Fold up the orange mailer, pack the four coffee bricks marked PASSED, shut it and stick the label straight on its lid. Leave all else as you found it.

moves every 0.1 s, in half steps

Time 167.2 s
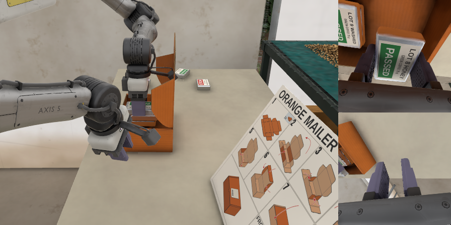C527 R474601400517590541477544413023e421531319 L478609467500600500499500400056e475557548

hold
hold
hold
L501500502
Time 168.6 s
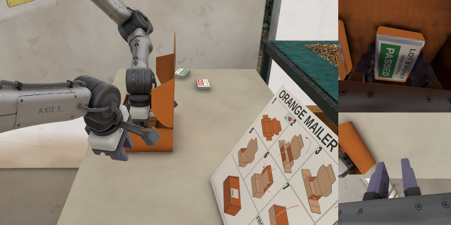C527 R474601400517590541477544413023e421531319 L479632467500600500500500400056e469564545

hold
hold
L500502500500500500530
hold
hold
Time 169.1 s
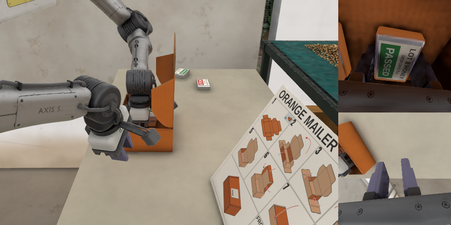C527 R474601400517590541477544413023e421531319 L479632467500600500499500400056e469564546

hold
hold
hold
hold
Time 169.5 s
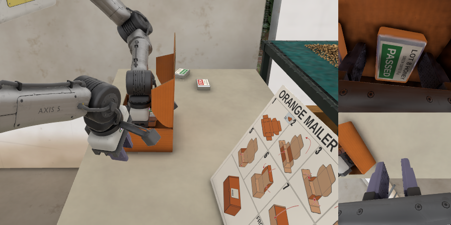C527 R474601400517590541477544413023e421531319 L479632467500600500499500400086e469565545

hold
L500492500
L497452500
L494408502
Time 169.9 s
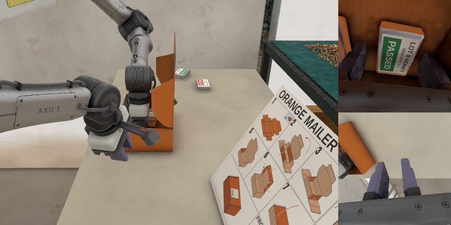C527 R474601400517590541477544413023e421531319 L478629467500600500500500400086e470564546

L491386515500498500500e523462530
L487396535500492500500e517462545
L479432574500484500500e490468579
L473472612500476500500e459472610
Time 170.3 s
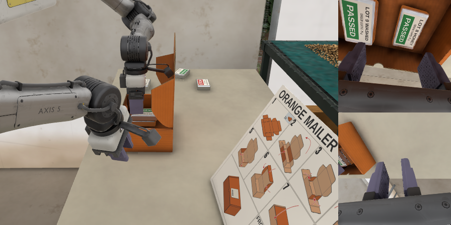C527 R475601400517590541477544413023e421531319 L475609477500600500507499400086e472557556

L467496637501472502500e437464627
L468500638501470502500e429454628
L468500636500470500500e424444621
L470500634500470500500
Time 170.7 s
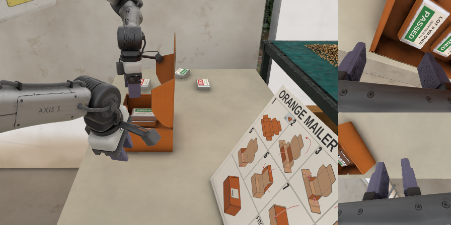C527 R475601400517590541477544413023e421531319 L468608505500600500528499404086e458548582

L469500637501470502500
L477500637501470502500
L497504634500470500500
L523506631500470500500
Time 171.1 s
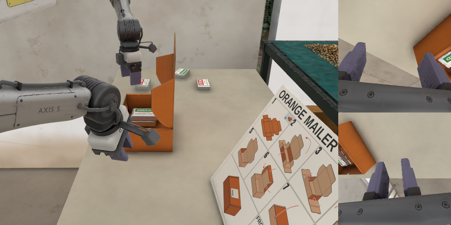C527 R474601400517590541477544413023e421531319 L465609530500600500545500411086e441531601

L551506625502470499500
L569508619502470499500
L578510614500470500500
L578510614500470500500
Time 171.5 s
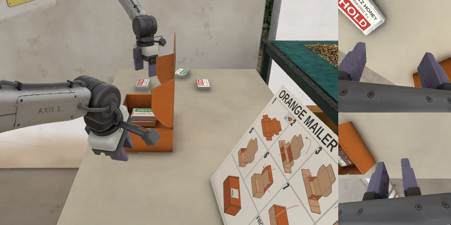C527 R474601400517590541477544413023e421531319 L479611557500600500565500424086e434519607

L578508614500470500500
L578508614502470499500
L579508616502472499500e515496496
L578510614500472500500
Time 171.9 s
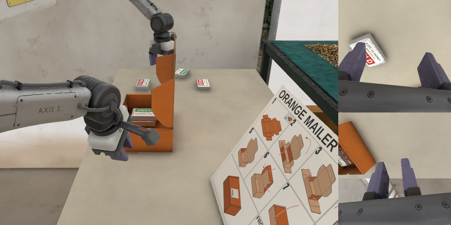C527 R474601400517590541477544413023e421531319 L495612581500600500580500439086e435517608

L579508616500470500500
L575510611500470500500
L573516608502472499500
L567528597502476499500
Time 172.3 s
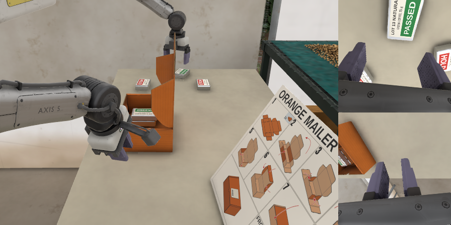C527 R474601400517590541477544413023e421531319 L510615604500600499590500457086e441522604

L544554564502484499500
L520572530501492502500
L502558506501498502500
L499526498
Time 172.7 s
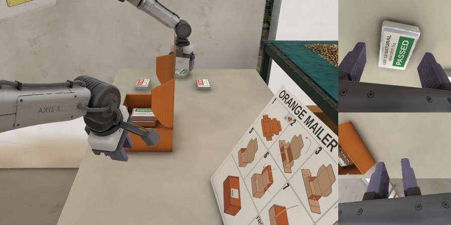C527 R474601400517590541477544413023e421531319 L515626610500600499593500462086e449533597

hold
hold
L501526494500500500468
L500548490
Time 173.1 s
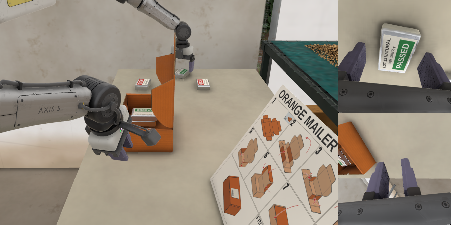C527 R475601400517590541477544413023e421531319 L515629610500600500593500462086e450534596

L501544489
L502520496
hold
L500500503
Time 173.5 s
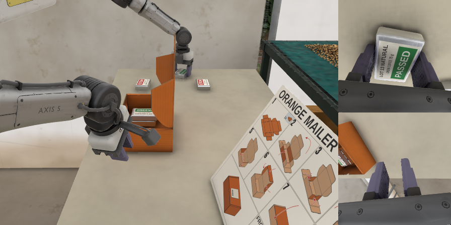C527 R475601400517590541477544413023e421531319 L515633610500600500593500462056e452538592

hold
L499500498
L499490498
L498472497
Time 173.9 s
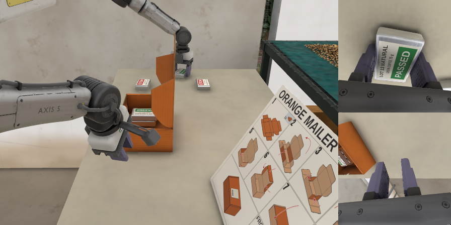C527 R474601400517590541477544413023e421531319 L515632609500600500593500462056e451538593

L491438489502504499500
L480414470500508500500e459424555
L454426434500518500500e453422554
L430458400498526501500
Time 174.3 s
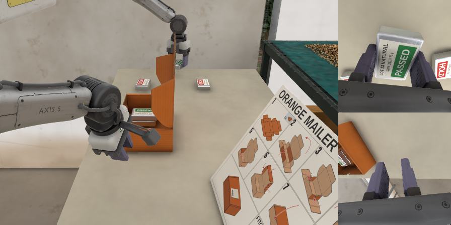C527 R475601400517590541477544413023e421531319 L509617600500600501589500454056e444525602

L416480378498530501500
L414486375498532501500
L416484378500532500500
L416484378500532500500
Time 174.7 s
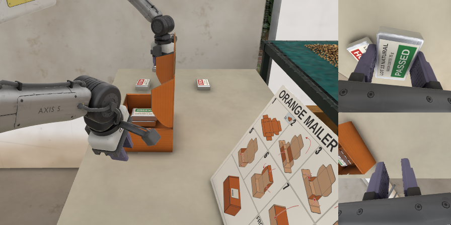C527 R475601400517590541477544413023e421531319 L492614575501600501577500436056e436518607

L416486375498532501500
L415486374498532501500
L415486376498532501500
L418486377498530501500
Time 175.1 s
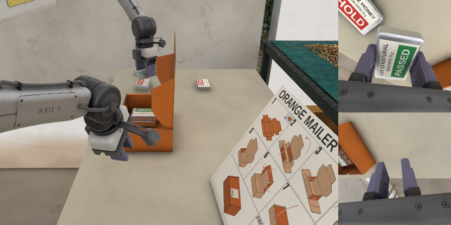C527 R474601400517590541477544413023e421531319 L475611550501600500560500420056e435520607

L425486376500530503500e527548476
L439488372500532500500e540564464
L471492374500532500500e554578448
L498496373498530501500e567584430
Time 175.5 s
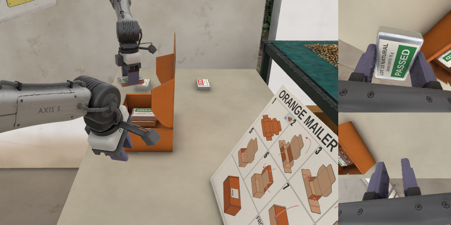C527 R474601400517590541477544413023e421531319 L465609525500600501542500409056e442532600

L521498373498528501500e576582416
L530498376500526500500e579574406
L532500374500526500500e577566397
L530500376500528500500e573556391
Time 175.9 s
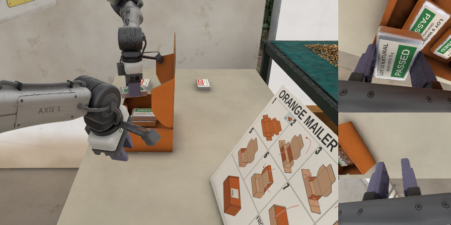C527 R474601400517590541477544413023e421531319 L471609499500600500523500403056e458548581

L530500376500528500500e567546387
L532500377500526500500e565536384
L532498374498526501500e558526382
L531498383498526501500e549518387
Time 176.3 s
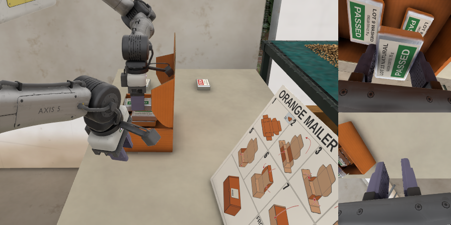C527 R474601400517590541477544413023e421531319 L476609477500600500507500400056e471556558

L518498425500516500500e529508427
L506500472
L500500503499500498500
hold
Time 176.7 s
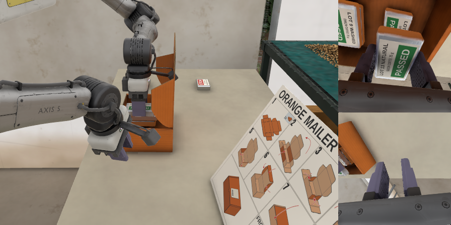C527 R474601400517590541477544413023e421531319 L479609467500600500500500400056e475557548

hold
L502530499
L504560502
L504576502
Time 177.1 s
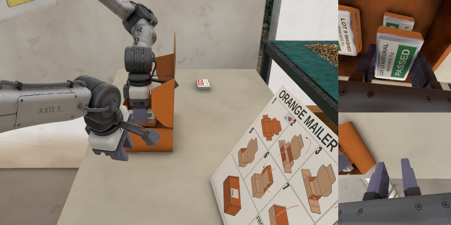C527 R475601400517590541477544413023e421531319 L479615467500600500500500400056e474559548

L504570499
L504554499
L501536502
L501518502
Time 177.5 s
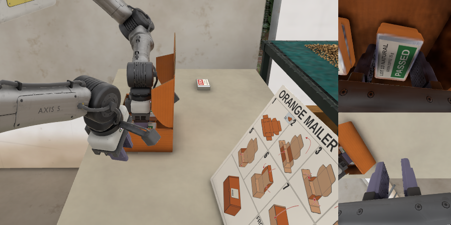C527 R474601400517590541477544413023e421531319 L480626467500600500500500400056e471563546

hold
hold
hold
L498506501501500502514
hold
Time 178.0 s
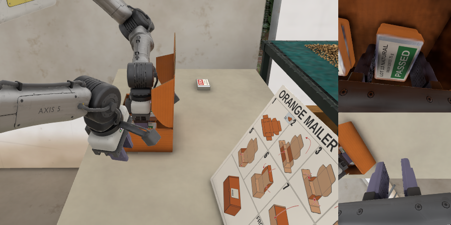C527 R475601400517590541477544413023e421531319 L480626467500600500500500400056e470563546

hold
L498506501
hold
hold
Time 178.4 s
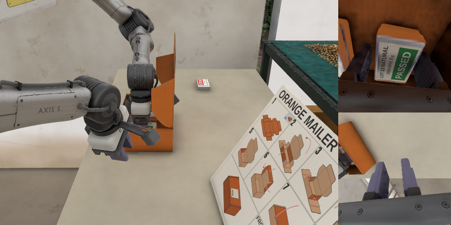C527 R474601400517590541477544413023e421531319 L480627467500600500500500400070e470563546

L497472500e509488505
L490426500e520474513
L486384505e527464519
L488366514e530458525
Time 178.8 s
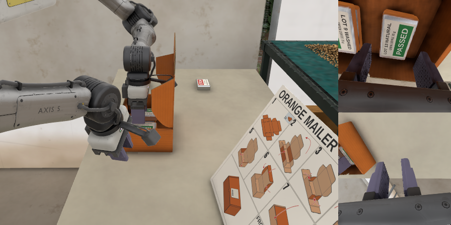C527 R475601400517590541477544413023e421531319 L478611468500600500500500400070e473559548

L490362523e531452527
L496362528e530446525
L508362530e533442523
L524362527500500500500e543422520
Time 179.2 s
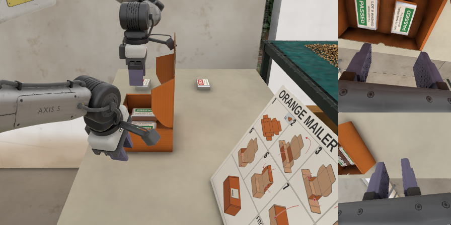C527 R474602400517590541477544413023e421531319 L478583473500600500499500400070e480548554

L538364526e553394522
L551364527e553370522
L563380522e537390522
L575404518e522416516
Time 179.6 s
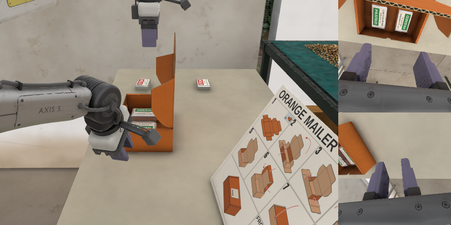C527 R475601400517590541477544413023e421531319 L487560477500600500499500400070e489526558

L583440512e515426513
L590480506e511450504
L575502503
L538508501
